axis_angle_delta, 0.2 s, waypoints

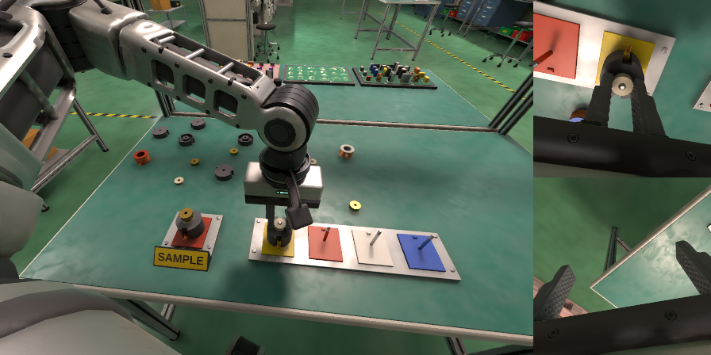R 250 -420 281, 0 1 -100, 20 98 1, 110. L 332 102 64, 0 0 -100, -32 95 0, 21. Base. Head 24 45. Camera 115 33 400, 65 29 -70, 41 -91 0

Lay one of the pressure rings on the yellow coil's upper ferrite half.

left position: 0.0 0.0 -0.5; gripper: 1.9
head: -0.1 0.0
